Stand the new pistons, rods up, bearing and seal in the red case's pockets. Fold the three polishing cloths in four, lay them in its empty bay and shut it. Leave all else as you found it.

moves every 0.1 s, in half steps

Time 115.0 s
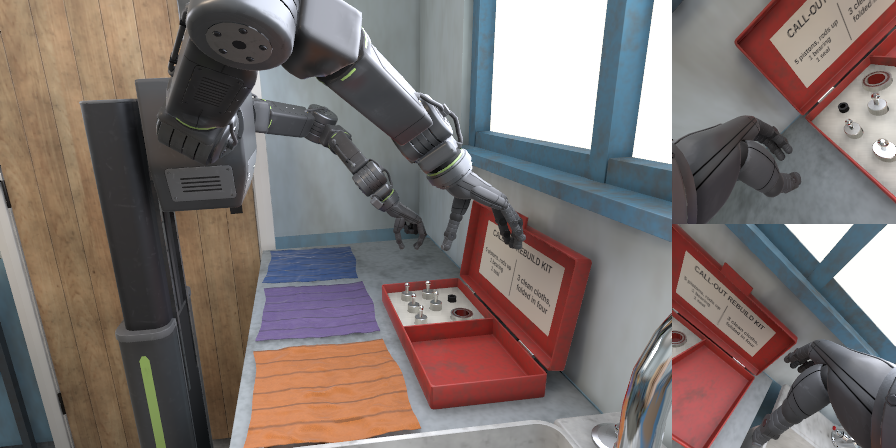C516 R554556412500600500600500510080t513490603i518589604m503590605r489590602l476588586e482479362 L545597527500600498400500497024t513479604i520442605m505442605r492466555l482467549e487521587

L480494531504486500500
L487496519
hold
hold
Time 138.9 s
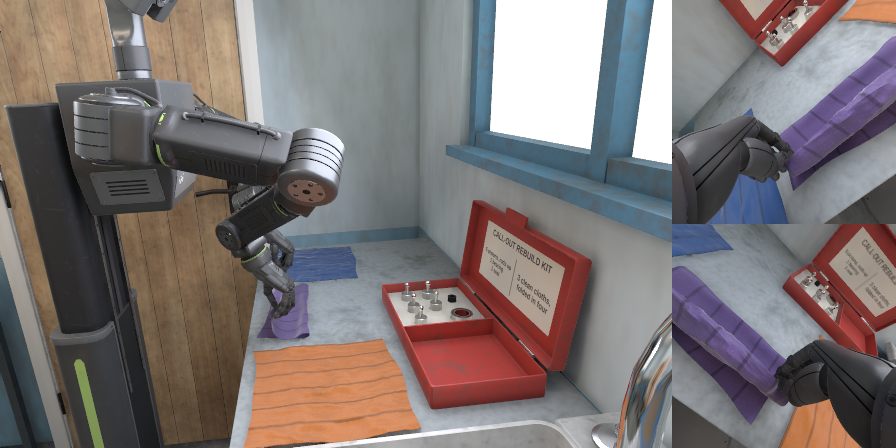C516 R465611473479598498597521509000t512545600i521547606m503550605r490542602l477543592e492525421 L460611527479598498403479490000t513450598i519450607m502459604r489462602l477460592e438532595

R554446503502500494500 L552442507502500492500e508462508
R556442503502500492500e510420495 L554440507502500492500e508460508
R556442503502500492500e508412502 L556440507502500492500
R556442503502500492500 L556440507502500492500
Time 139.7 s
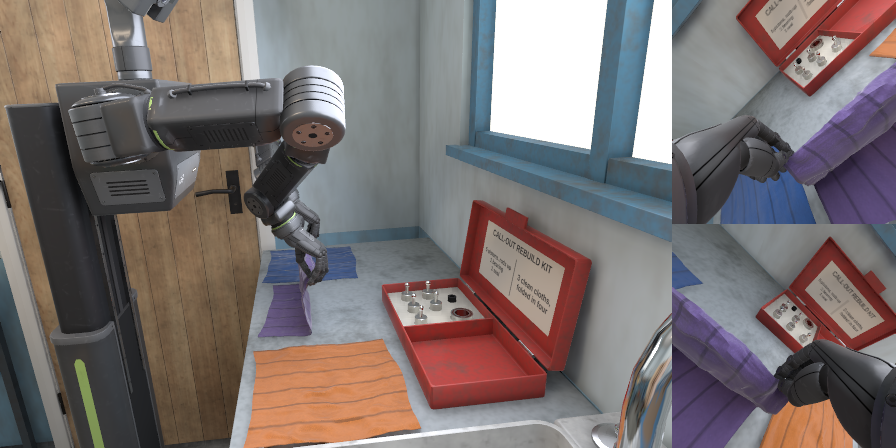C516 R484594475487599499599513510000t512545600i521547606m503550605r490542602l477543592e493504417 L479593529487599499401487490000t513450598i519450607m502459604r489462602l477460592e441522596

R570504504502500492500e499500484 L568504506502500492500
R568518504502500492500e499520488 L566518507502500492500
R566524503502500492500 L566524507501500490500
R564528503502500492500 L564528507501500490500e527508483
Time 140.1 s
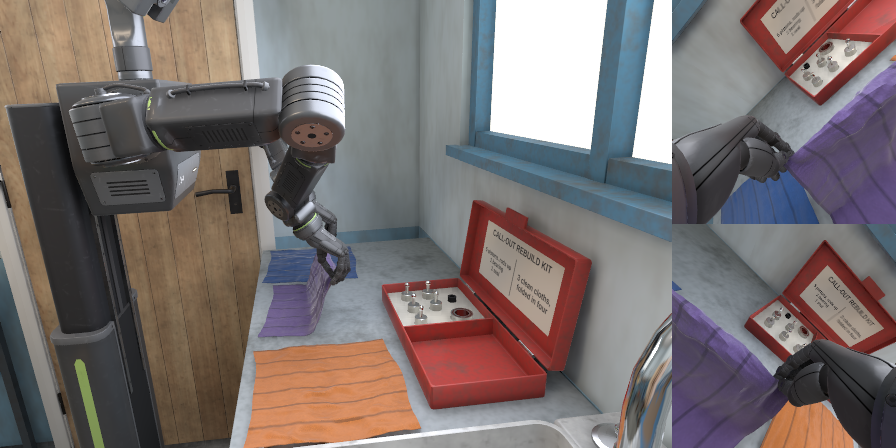C516 R496596476491600499599509510000t512545600i521547606m503550605r490542602l477543592e493505415 L491596530492600500401492491000t513450598i519450607m502459604r489462602l477460592e445522594

R564528503502500492500 L562530507
R562528505502500492500 L562530507500498492500
R562530503502500492500 L564530507500498492500
R562528503502500492500e497552482 L562528507501500490500
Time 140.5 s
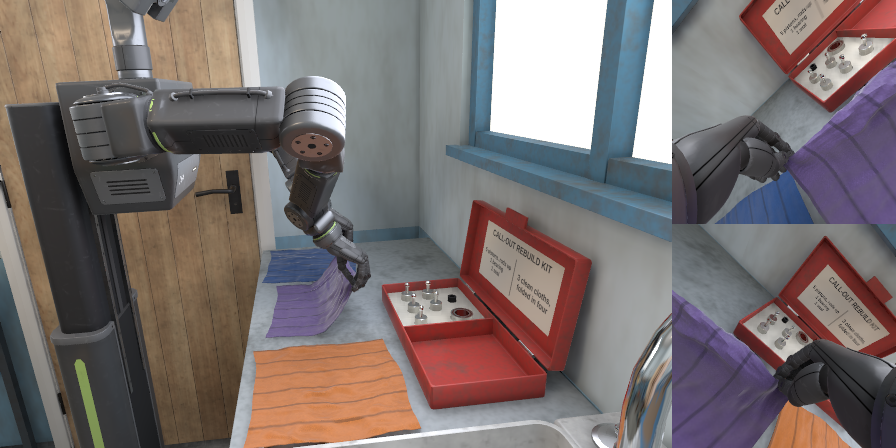C516 R507601477495600500599505510000t512545600i521547606m503550605r490542602l477543592e493509416 L502601531496600499401496490000t513450598i519450607m502459604r489462602l477460592e449524591

R558528503502500492500e495564476 L558526507502500492500e525514479
R548522501e493558478 L546520506502500492500e523510481
R536516498500500494500e493542486 L536514504
R520508497e495526490 L520508503
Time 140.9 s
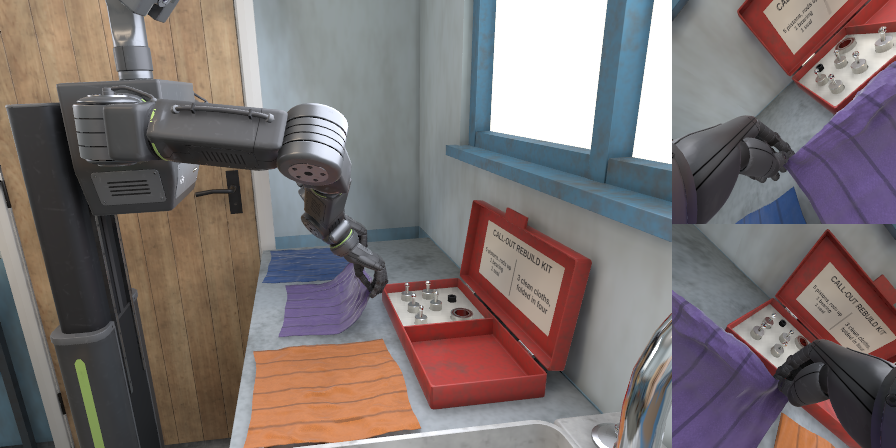C516 R516605478498600500599501510000t512545600i521547606m503550605r490542602l477543592e492518413 L511605532499600500400499490000t513450598i519450607m502459604r489462602l477460592e453526588

R510504497e498512496
Re500502500
hold
hold
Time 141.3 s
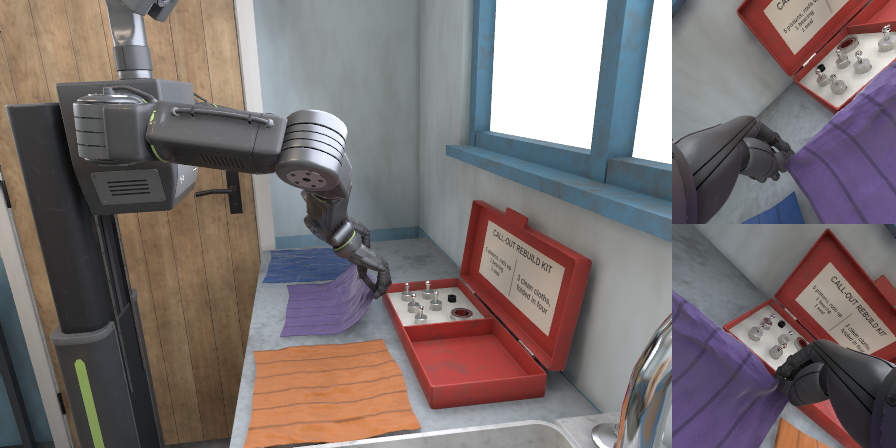C516 R518606478500600500600500510000t512545600i521547606m503550605r490542602l477543592e492519413 L513606532500600500400500491000t513450598i519450607m502459604r489462602l477460592e453526587

hold
hold
R490494497 L490496501
R478492495 L482494501
R464488496 L468490500
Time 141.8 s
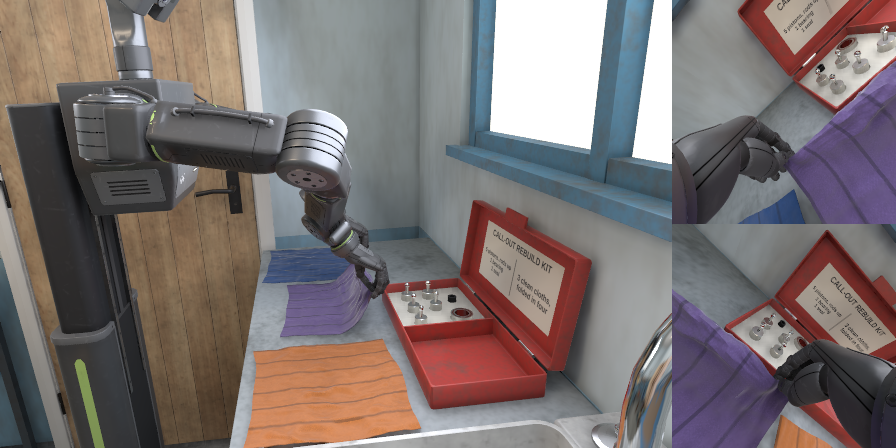C516 R516605478500600500600500510000t512545600i521547606m503550605r490542602l477543592e492519412 L511605532500600500400500490000t513450598i519450607m502459604r489462602l477460592e453526588

R456486494502500498500 L460486498
R450484495 L454486498
R446486493e500496496 L450490499
R444492493 L450498499
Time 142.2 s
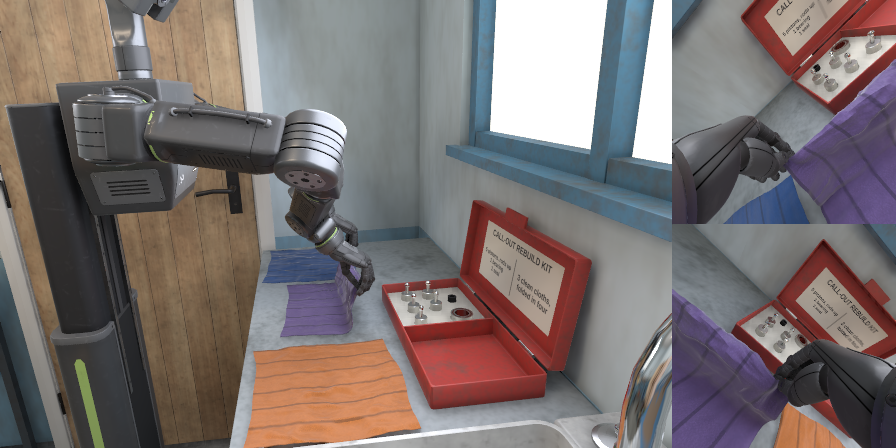C516 R507603478501600501600499510000t512545600i521547606m503550605r490542602l477543592e492519411 L503604532500600500400500490000t513450598i519450607m502459604r489462602l477460592e449526590

R444498495 L450508499
R446510495 L452516501
R450518497 L454524500
R452528495 L458526500
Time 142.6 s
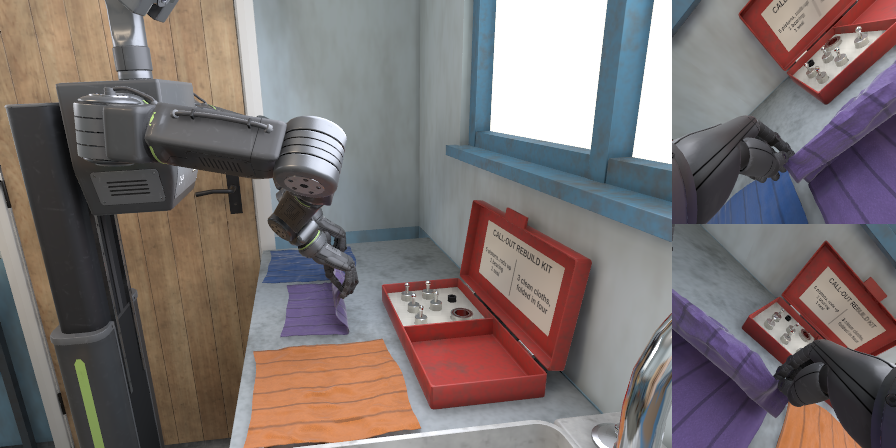C516 R499605477501600501600499510000t512545600i521547606m503550605r490542602l477543592e491521412 L496607532500600500400500490000t513450598i519450607m502459604r489462602l477460592e446528592

R454530494e497530514 L458530498e490514501
R454534494e495530516 L460530498
R454534496 L458530500
R454534496 L460530500
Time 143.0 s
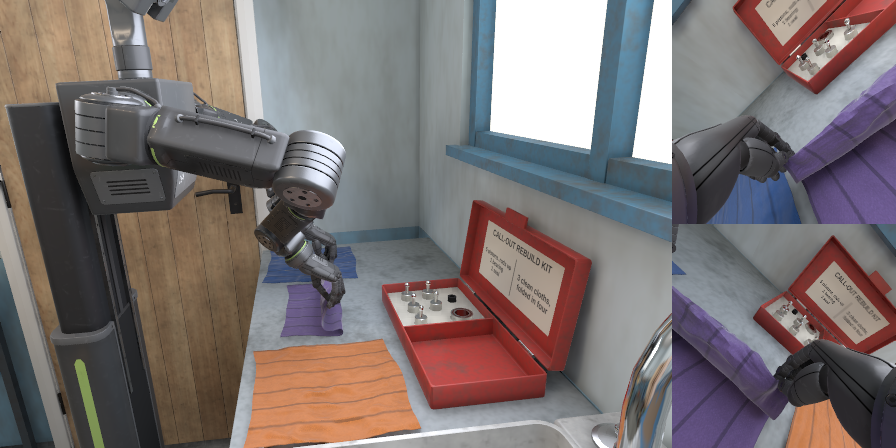C516 R492610477500600501600499510000t512545600i521547606m503550605r490542602l477543592e491526414 L490611532500600500400500491000t513450598i519450607m502459604r489462602l477460592e444530592

R454534496e493534516 L458530500
R456534496e497520528 L460528500
R456532496e500510540 L462526500
R462526496498500502500e502502534 L466522500
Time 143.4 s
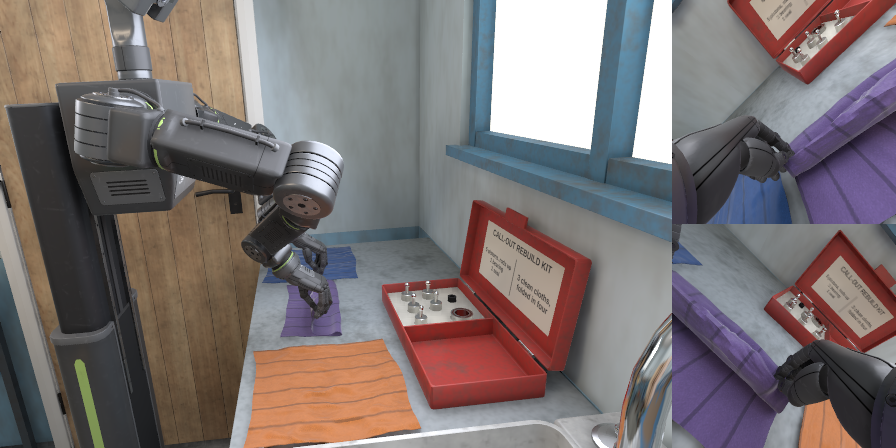C516 R484616477500600501600499510000t512545600i521547606m503550605r490542602l477543592e490531418 L483617532500600500400500491000t513450598i519450607m502459604r489462602l477460592e441534592

R466522496498500506500e499506522 L470518500
R472516495498500508500e499506510 L472514501
R476512495500500508500 L476510501
R482508497500500506500
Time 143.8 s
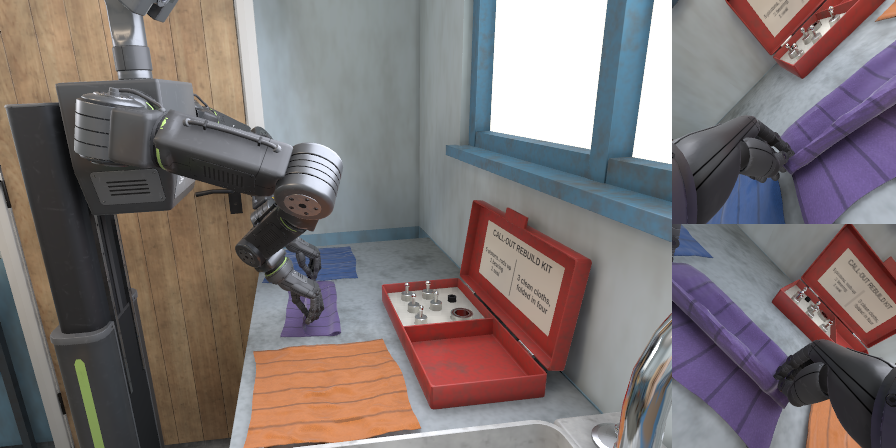C516 R479619477496600500599504510000t512545600i521547606m503550605r490542602l477543592e490532421 L478619532500600500400500491000t513450598i519450607m502459604r489462602l477460592e440536592

R490504497 L492502500
hold
hold
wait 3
R496500496500500502500t504516490i496484492m500490496r500501500l499501500 L496498500t504487491i497523490m502506496r500498500l499499500
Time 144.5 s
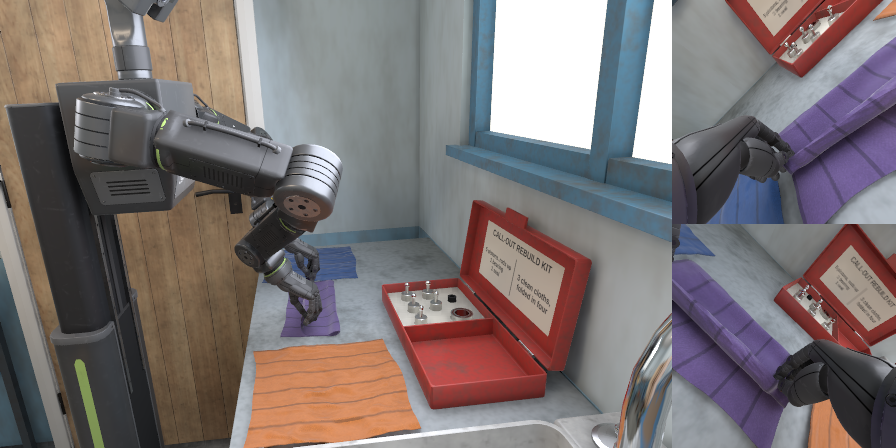C516 R479619477495600500599505510000t512545600i521547606m503550605r490542602l477543592e490532421 L478620532500600500400500491000t513450598i519450607m502459604r489462602l477460592e439536593

R492502496500500504500t502502498i496493496m500496498r500506500l499506500 L494500500t502502500i498511496m501498499r500493500l499495500
R490502497498500506500t502485504i499503499m500503499r500512501l499509500 L490500501t500519505i499500498m500490500r500486500l499487500
R488502497t502479506i501507500m501505500r500508500l500511500 L488502501t500525506i499493499m500489501r500486500l499486501
R488502497498500506500t503476506i500506500m501504500r500507499 L488502499t499530507i498496498m500487502l500491500
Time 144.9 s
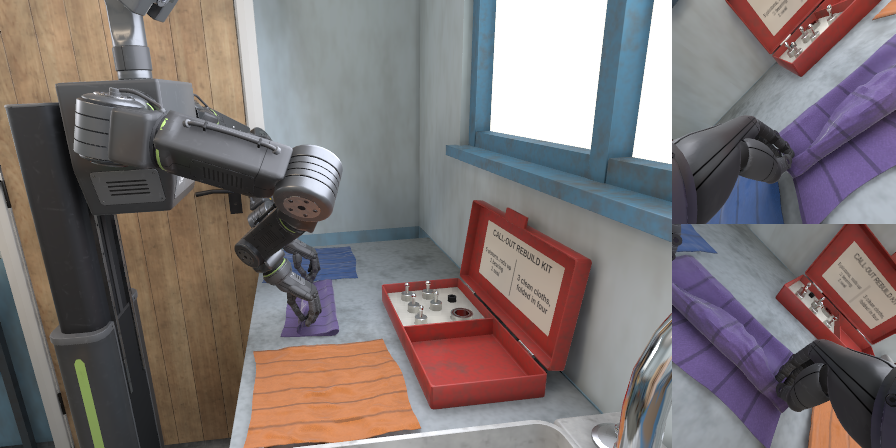C516 R478620477493600500599507510000t511539601i518550605m503551605r490550603l476550592e490533421 L477620532500600500400500490000t514456600i519449606m503453604r489452602l476451592e439536593

R488502497500500506500t501487502r500504499l501505500 L488502497t499517503r500495500l501495499
R490502497500500506500t500496500i500501500 L488502497t499505501m500498500
R490502497500500506500t500501500 L488500497t500499500
R490502499500500506500 L488500497
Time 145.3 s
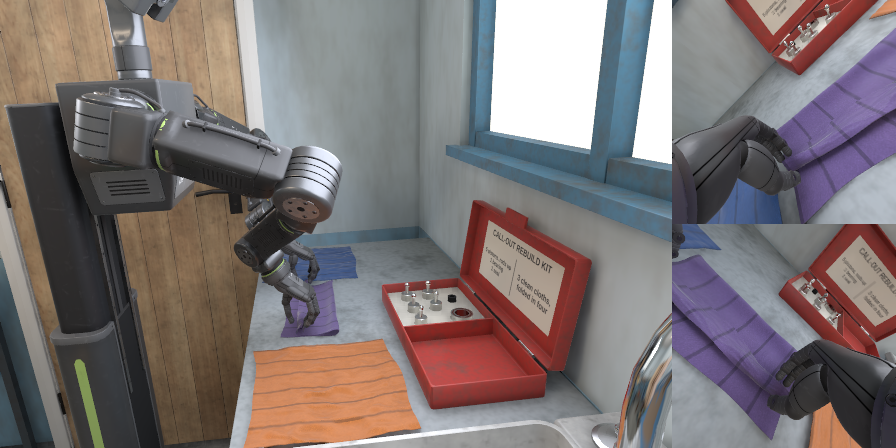C516 R476620477489599499599511510019t513523605i518555605m503555606r490555602l477557592e489533421 L475620532500600500400500490020t513477605i518445605m503445605r489445602l477444591e438537593

R490502499 L490500499
R492500498500500504500 L492502498
hold
hold
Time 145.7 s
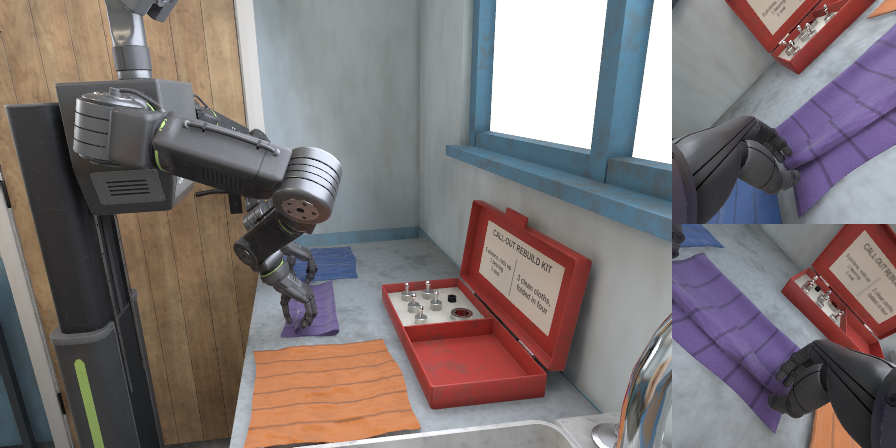C516 R474621477487599499599513510018t513524605i518555605m503555606r490555602l477557592e489533420 L474621532500600500400500490019t513477605i518445605m503445605r489445602l477444591e438537593

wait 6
L500498496
hold
hold
L498498498
hold
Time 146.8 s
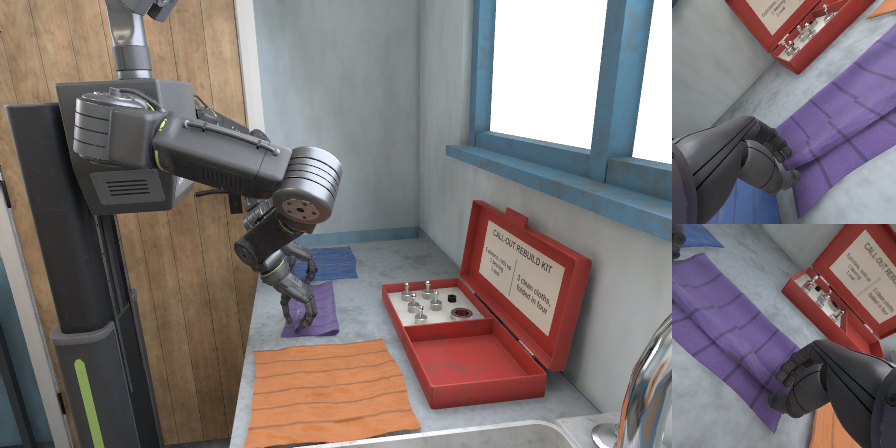C516 R474621477486599499599514510018t513524605i518555605m503555606r490555602l477557592e489533420 L474621532500600500400500490019t513476605i518445605m503445605r489445602l477444591e438537593

hold
R490500499498500502500t500495500i500505500m500505500r500505500l500505500 L490498497500498506500t500506500i500494500m500494500r500494500l500494500
R482500499498500506500t500489500i500511500m500510500r500510500l500511500 L482498495499500512500t500511500i500489500m500490500r500490500l500489500
R476500499498500508500m500509500r500510500e500500506 L476498493499500518500m500491500r500491500l500490500
R472498499499500510500r500506500e500498506 L472500491499500520500i500495500
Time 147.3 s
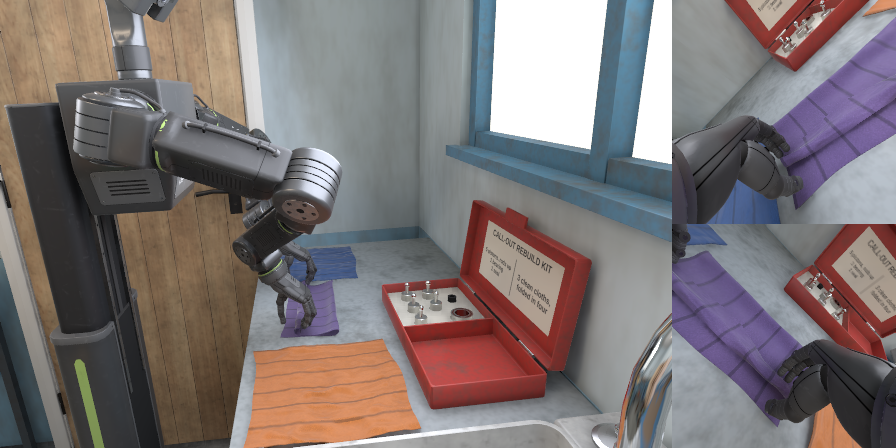C516 R473621477484599499598516510032t513517605i518562606m503562606r490562602l477564592e489534421 L472621531496600500401496490034t513484605i518437605m503438605r489437602l477436592e438537593

R470498498499500510500e500500506 L470498492499500518500t500502500r500498500
R468498498498500508500 L465498490499500516500e506494500
R466498498498500508500 L464498492499500514500e504494502
R464498498498500508500 L462498492499500512500
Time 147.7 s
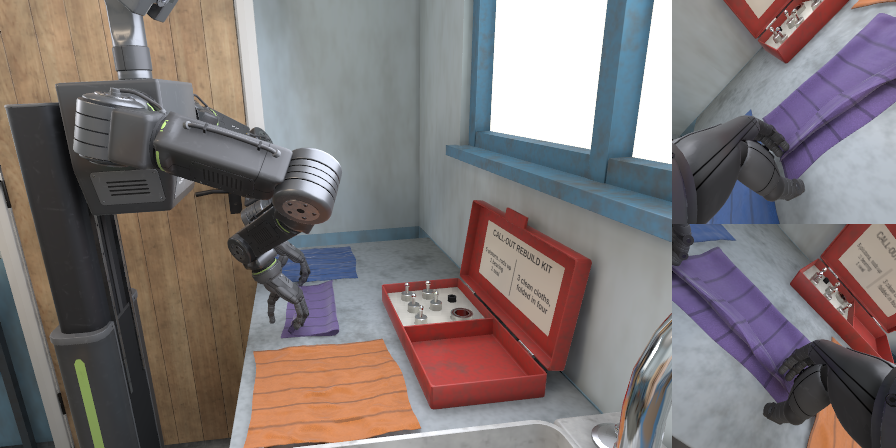C516 R467621477479598498597522509040t513513605i518566605m503565606r490566602l477567592e489534422 L465621530485599499402485490040t513487605i518434605m503435605r489434602l477432592e438536593

R464498498500500508500 L463496490499500510500
R464498498500500506500 L461496490498500508500
R464498498500500506500 L461498490498500508500
R464498498498500506500 L462498492499500510500
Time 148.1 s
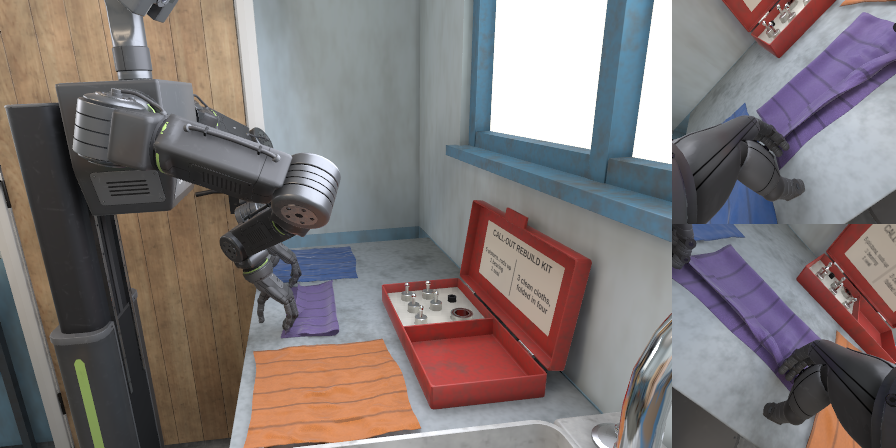C516 R461620477475597497596526509040t513513605i518566605m503565606r490566602l477567592e488536422 L459620529479598498403479490040t513487605i518434605m503435605r489434602l477432592e437536593

R468498498498500506500 L466498494
R472498497498500506500 L472498493500500508500
R482500497 L482498495
hold
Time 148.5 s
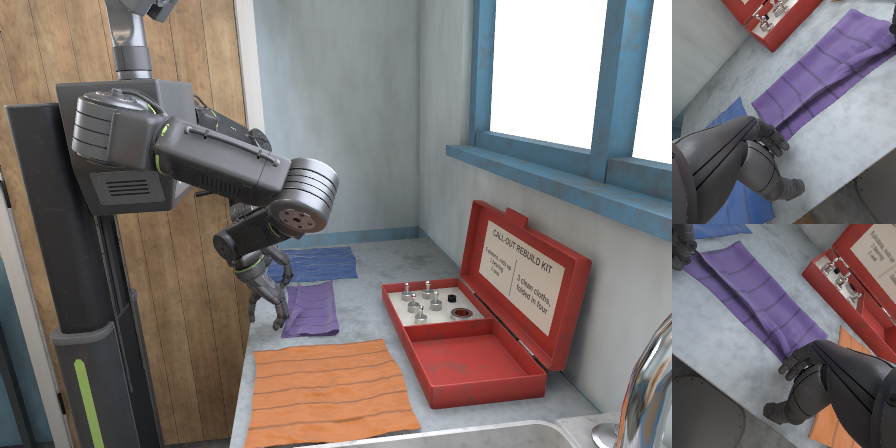C516 R456620477471596497595529509040t513513605i518566605m503565606r490566602l477567592e488538423 L454620528475597498404475490040t513487605i518434605m503435605r489434602l477432592e436537594

hold
hold
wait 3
R504492502502492498500e506484506 L504492496500504500500
R510486507502484498500 L512486495500508500500
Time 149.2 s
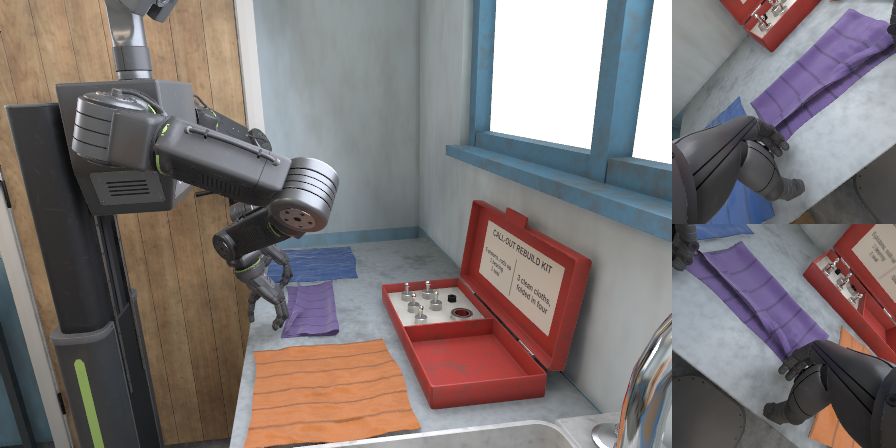C516 R456620477472596496595529511040t513513605i518566605m503565606r490566602l477567592e488538423 L454620528474597498404474491040t513487605i518434605m503435605r489434602l477432592e437537594

R519478515502474496500 L524476495500512500500
R525474521502466496500 L534472494498516500500
R532476528502462496500 L544478492498518500500e522474499
R538482536502460498500e510464505 L550486491500518500500e530478494
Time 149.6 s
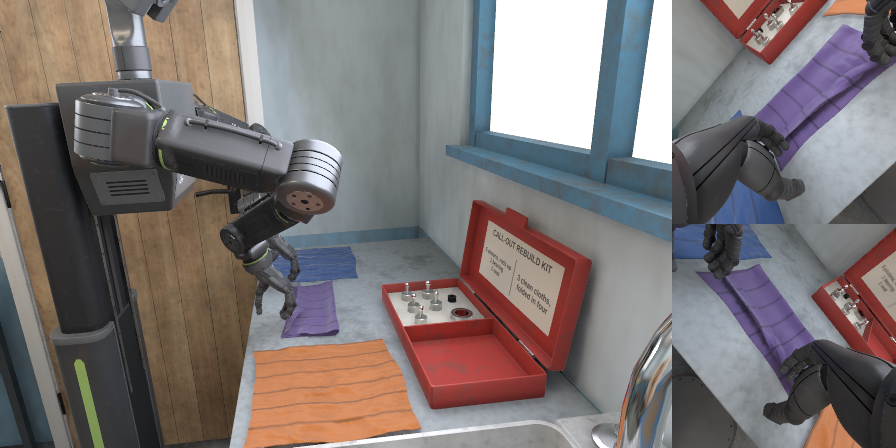C516 R461616481475596492592526530040t513513605i518566605m503565606r490566602l477567592e490531425 L460616527474597500403474500040t513487605i518434605m503435605r489434602l477432592e438533594

R542490540502460498500e506480498 L554494491500516500500e533482488
R542498542502460500500e502494492 L554500493500516500500
R544500544502460500500e500502492 L546504494500514500500
R542502542502462500500e498506494 L536508494500510498500
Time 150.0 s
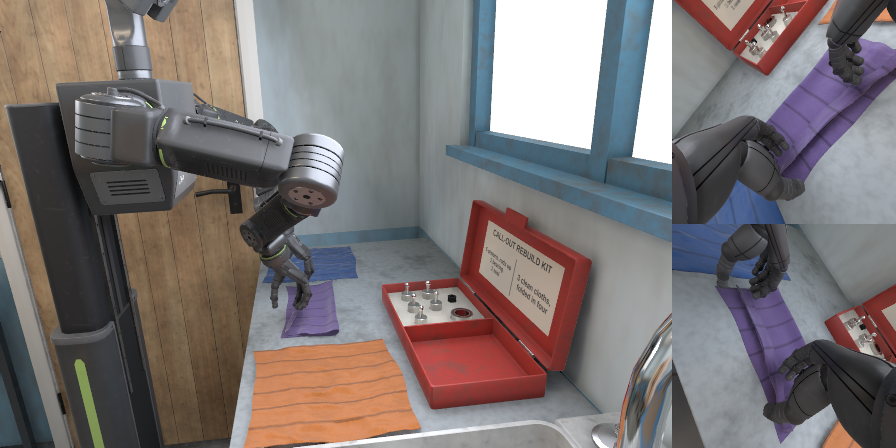C516 R469616488477596486582526551040t513513605i518566605m503565606r490566602l477567592e491529425 L469616526474596502404474509040t513487605i518434605m503435605r489434602l477432592e444531592

R536504536502466498500e498508498 L520514497
R528508529502474498500e496512502 L510518497
R515514517500484500500e494520498 L502522498
R508520508500492500500e492526494 L498522498
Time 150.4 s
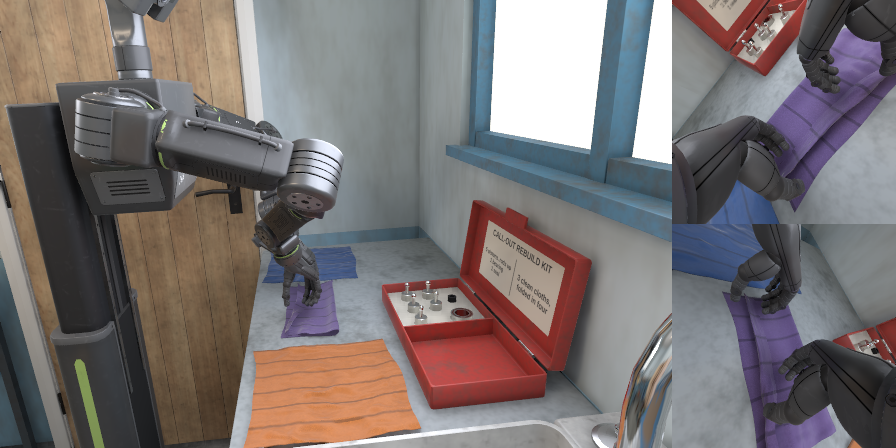C516 R474617493480597483574526562040t513513605i518566605m503565606r490566602l477567592e490530425 L471619526474597502404474511040t513487605i518434605m503435605r489434602l477432592e445532591

R502524502e489532491 L494518496
R498524498e489534491 L488514497
R490520497e489532489 L480508497
R482514497e487532489 L474504497
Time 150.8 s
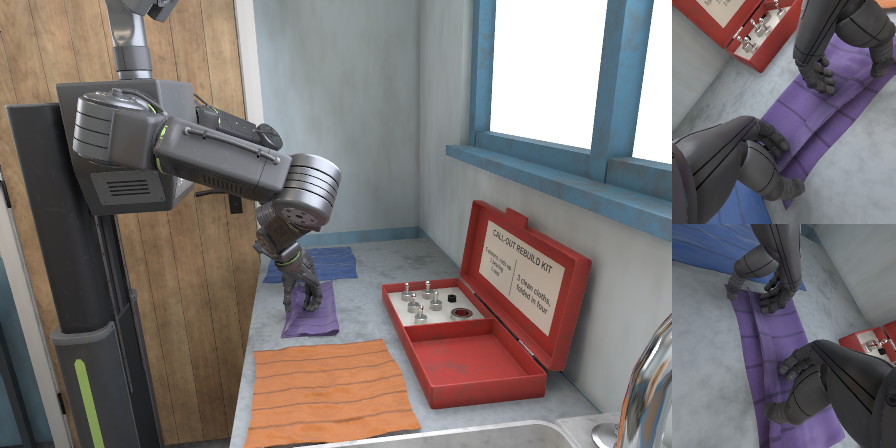C516 R473621493480597483573526563040t513513605i518566605m503565606r490566602l477567592e489536423 L469622525475597502404474511040t513487605i518434605m503435605r489434602l477432592e445534590

R474506495e487530487 L472500497
R470502496e487530487 L470498496
R468500494e487528489 L470498496
R468500496e487526491 L470498496
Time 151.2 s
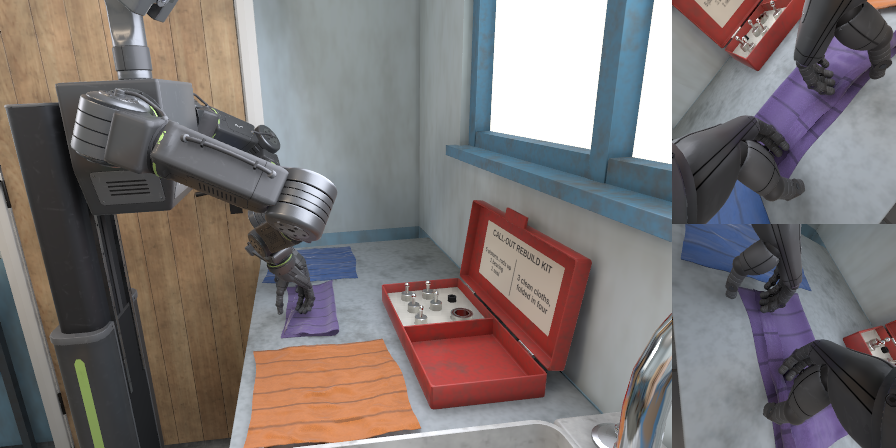C516 R469622493480597483573526563040t513513605i518566605m503565606r490566602l477567592e486541421 L464622525475597502404475510040t513487605i518434605m503435605r489434602l477432592e443535591

R468500494 L470500498
R466500494 L470500496
R466498494 L468500496
R466498494 L470498496
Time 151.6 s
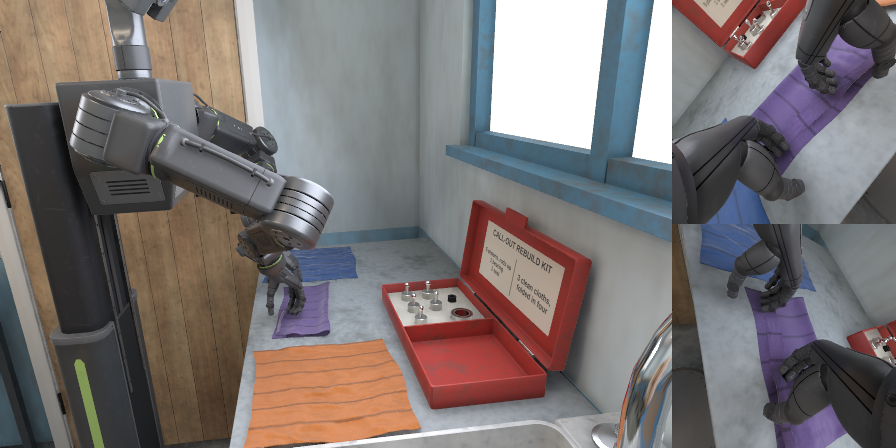C516 R463622492480597483573526563040t513513605i518566605m503565606r490566602l477567592e485544421 L460622525475597503404475510040t513487605i518434605m503435605r489434602l477432592e441536592

R472492493 L474490497
R477484489 L480482497
R485474487 L484474497
R491468484 L488468497
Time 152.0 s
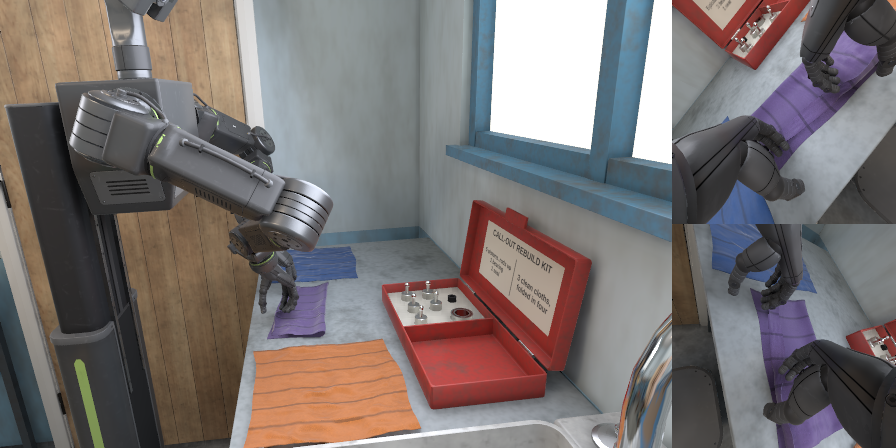C516 R460619491480597484573526563040t513513605i518566605m503565606r490566602l477567592e484545420 L456619525475597502404475510040t513487605i518434605m503435605r489434602l477432592e439535593

R493468484 L492468496
R495472486 L494472498
R497480490 L496482498
hold
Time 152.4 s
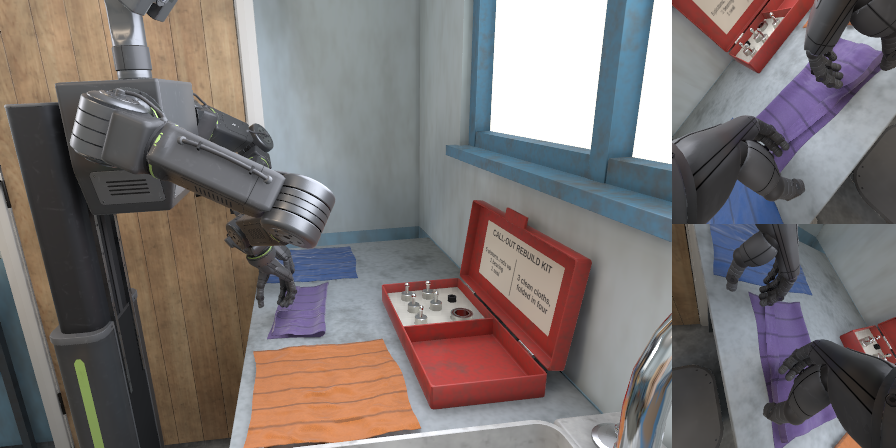C516 R459615489480597484573526563040t513513605i518566605m503565606r490566602l477567592e485543418 L455615525475597502404475510040t513487605i518434605m503435605r489434602l477432592e438533594

R498496498 L498496498
hold
hold
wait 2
R502494492502494498500 L506500498500502498500t500494500i500505500m500505500r500505500l500506500
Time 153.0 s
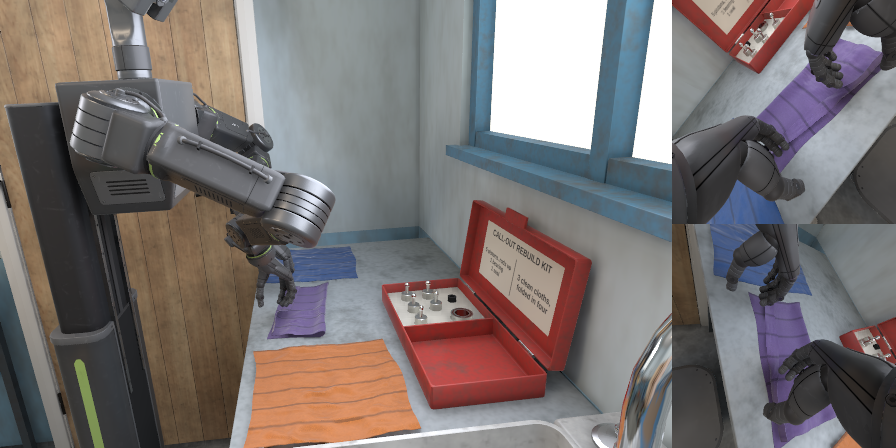C516 R459615489480597483573526563040t513513605i518566605m503565606r490566602l477567592e485542418 L455615525475597502404474510040t513487605i518434605m503435605r489434602l477432592e438533594

R503490486504488496500e509480485 L516500499500502492500i500510500
R509482478508480494500 L532500498499502486500t500494500i500504500m500505500r500505500l500506500e508498498
R511476471510472491500 L544500500499502480500t500495500i500504500m500505500r500505500l500505500e508498498
R516474465511466489500 L552500499499504478500t500495500i500503500m500505500r500505500e508500496
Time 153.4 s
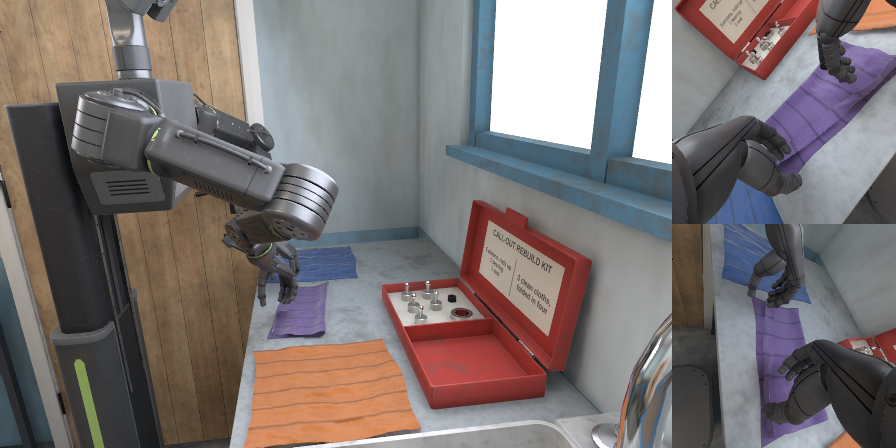C516 R461611485486598485566520573040t513513605i518566605m503565606r490566602l477567592e487538413 L462615525483598502402482512025t513480605i518442605m503442605r489442602l476441592e439533594

R518474461513462489500 L556502501499504476500t500492498i500505499m500502499e504502498
R518478461514462491500 L554504499497504474500t500498500i500501500m500502500e504506496
R520484461512460495500 L550506499497504476500t500492498i500503499m500503499
R522490463510460495500 L536514500497502482500t501484495i500507498m500505499
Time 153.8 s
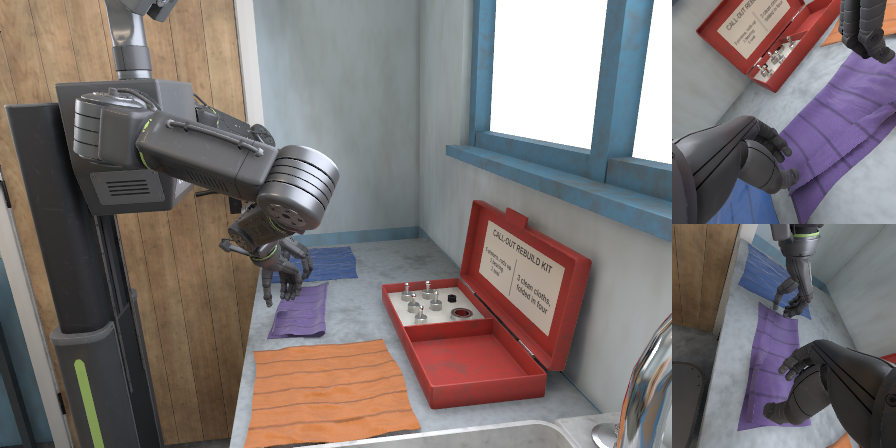C516 R465608479494599491548511587040t513513605i518566605m503565606r490566602l477567592e487530403 L471616525496600501401496515014t513472603i518446604m503445605r489444602l476442592e439534593

R524494463510460497500e491458438 L524524501t500503500i500499500m500499500
R524494463510460497500e485466437 L510530499500500494500i500497502m500498501
R526494463510460497500e481472441 L504530498i500496502
R524496465510462497500e483472451 L498526498
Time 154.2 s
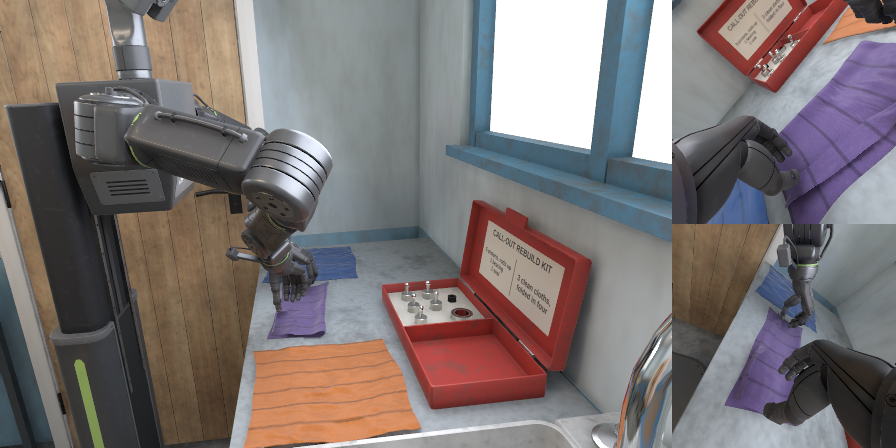C516 R469607473498600495526505597040t513513605i518566605m503565606r490566602l477567592e485524392 L474621525500600500401500515019t513476604i518445606m503444605r489444602l476442592e440536592

R524496467510464497500 L498518498t500501501
R519496473510470497500 L498514500
R513498479506478498500 L498512500
L498508500
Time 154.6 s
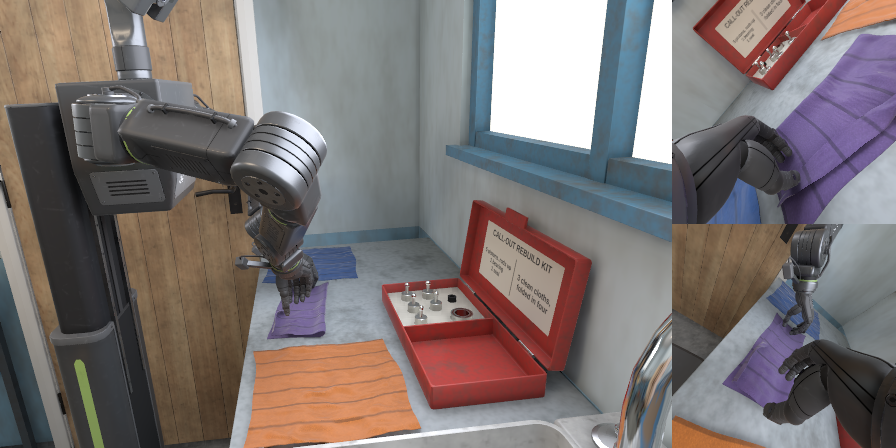C516 R472607469500600500509500600040t513513605i518566605m503565606r490566602l477567592e484519387 L474624525500600500401500515020t513477605i518445606m503444605r489444602l476442592e440538591

hold
R500500498500498500500
hold
hold
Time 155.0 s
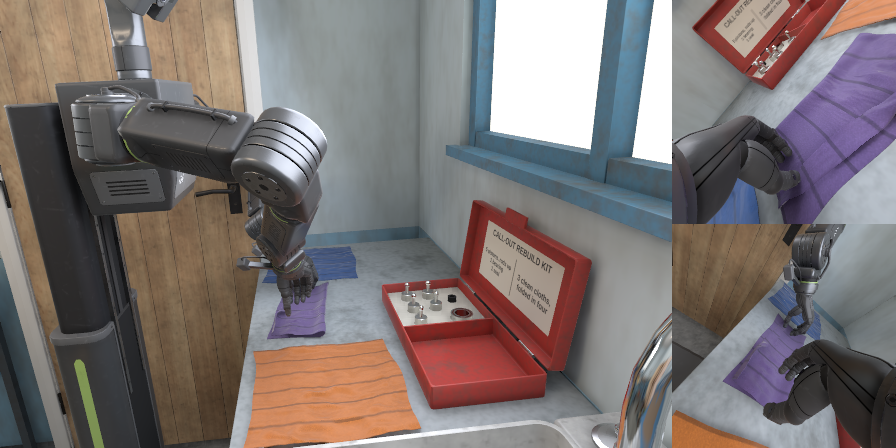C516 R473607468500600500508500600040t513513605i518566605m503565606r490566602l477567592e484518387 L474624525500600500401500515020t513477605i518445606m503444605r489444602l476442592e440539591

hold
L496500500t500502500i500498500m500498500r500498500l500498500
L494500500t500503500
L492500500t500506500i500496500m500496500r500496500l500496500
L492500500t500504500i500498500m500498500r500498500l500499500
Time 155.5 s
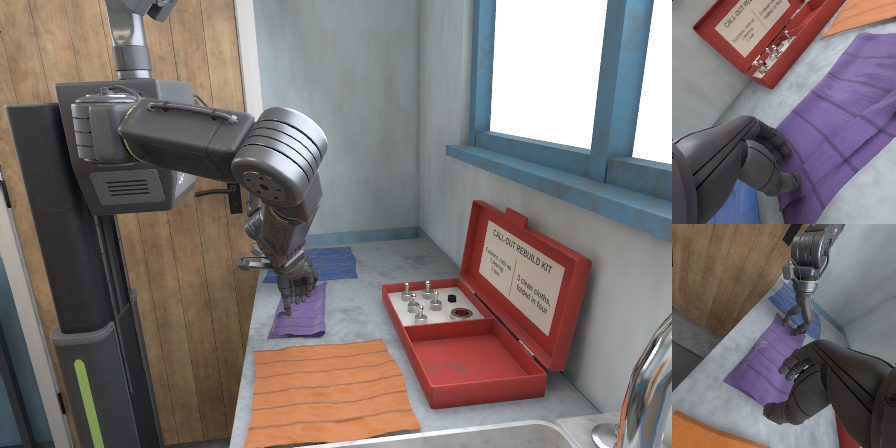C516 R473607468500600500508500600040t513513605i518566605m503565606r490566602l477567592e484517388 L473624525500600500401500515026t513480605i518442606m503441605r489441602l476439592e440539591

L492500500t500508500i500495500m500495500r500496500l500496500
L492500500t500505500i500498500m500498500r500498500l501498500
L492498500t500508499i500495500m500495500r500495500l501495500
L492498500t500505499i500498500m500498500r500498500l500498500
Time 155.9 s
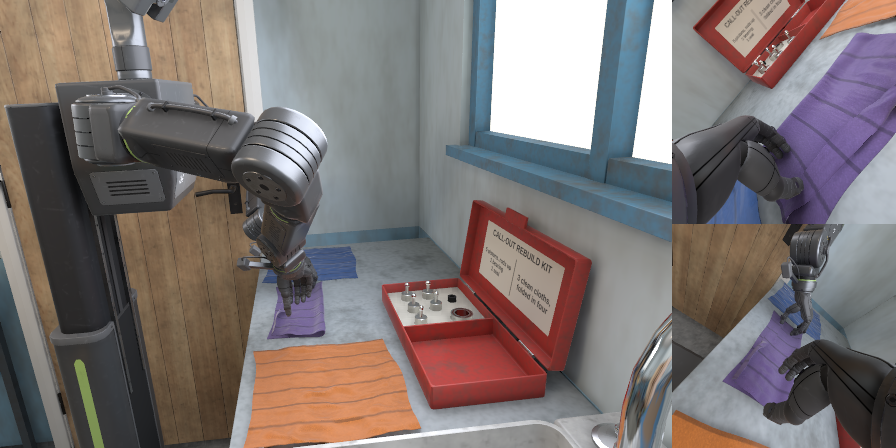C516 R473607468500600500508500600040t513513605i518566605m503565606r490566602l477567592e484517388 L472624525500600500401500515037t513487604i518437606m503437605r489437602l477435592e439539591

L492500500t500508499i500495500m500495500r500495500l500495500
L490500499t500502501i500497500m500497500r500497500l500497500
Lt500502501i500495500m500495500r500495500l500496500
L492498500i500496500r500496500l500496500
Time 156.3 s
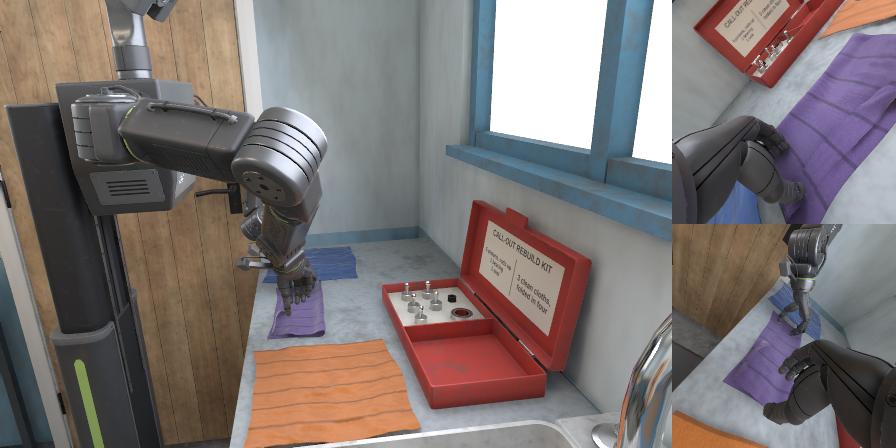C516 R473607468500600500508500600040t513513605i518566605m503565606r490566602l477567592e484517388 L471624525500600500401500515046t512491604i518432606m503432605r489432602l477430592e439539592

L492498500t500502500i500495500m500496500r500495500l500497500
L492500500i500497500r500497500l500497500
L492500500t500504500i500496500m500496500r500496500
L492500500t500502500i500498500r500498500l500497500
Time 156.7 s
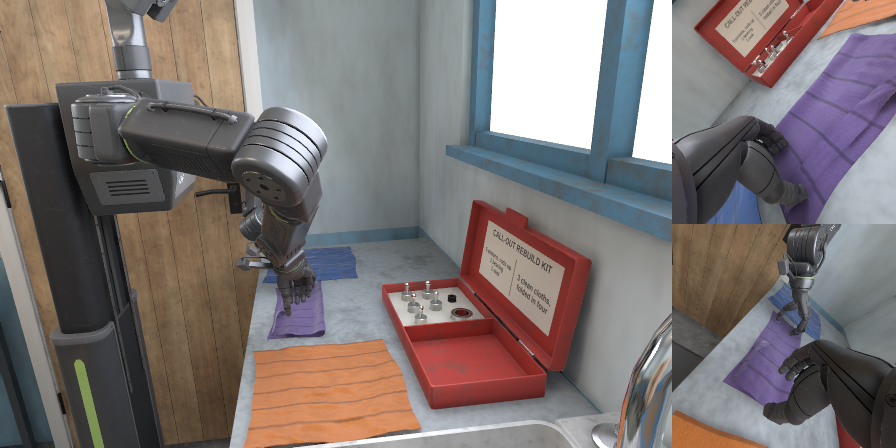C516 R473607468500600500508500600040t513513605i518566605m503565606r490566602l477567592e484517388 L470624525500600500401500515053t512494604i518428606m503428605r489427602l477426592e438539592

L492498500t500504500i500496500m500495500r500496500l501498500
L492498500m500497500l501498500
L492498500t500505500i500495500m500496500r500495500l500496498
L492500500t500503500i500498500r500497500
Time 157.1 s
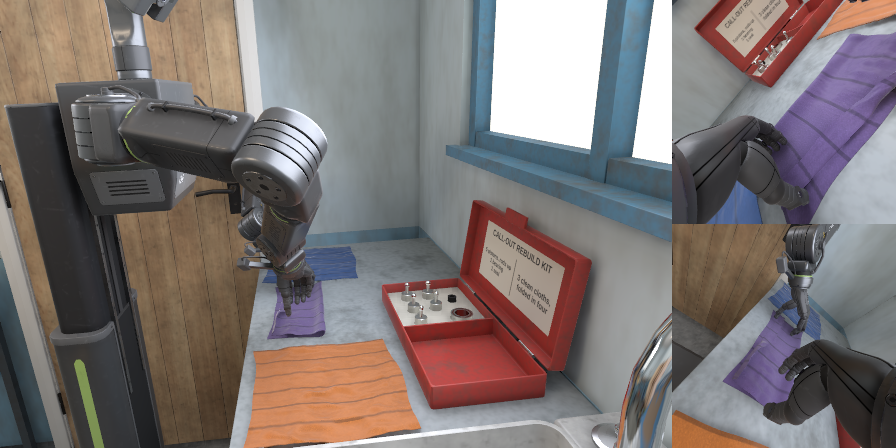C516 R473607468500600500508500600040t513513605i518566605m503565606r490566602l477567592e484517388 L469624526500600500401500515062t512498605i518423606m503423605r489422602l477424591e437539592

L492500500t500505500i500496500m500496500r500496500l499494498
L492500500t500503500
Lm500497500
Lt500501500
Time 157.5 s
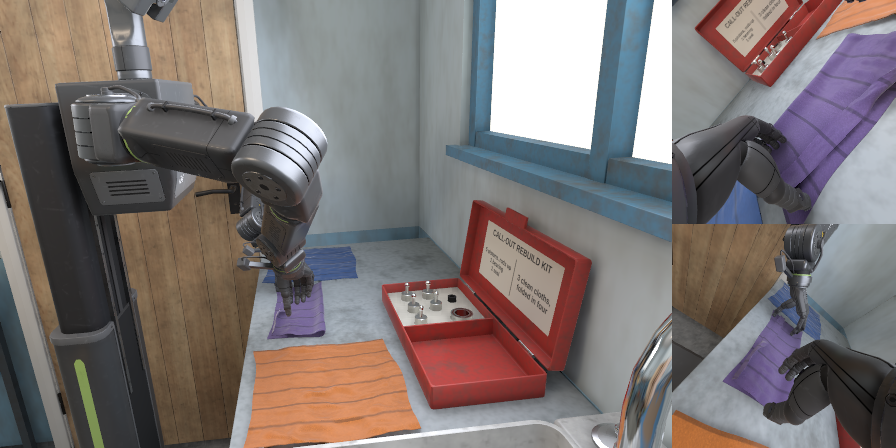C516 R473607468500600500508500600040t513513605i518566605m503565606r490566602l477567592e484517388 L468624526500600500401500515070t512502604i518420606m503419605r489420602l476419589e437539592

hold
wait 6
R498498498 L498488500
L498476500
R498498496 L498464500
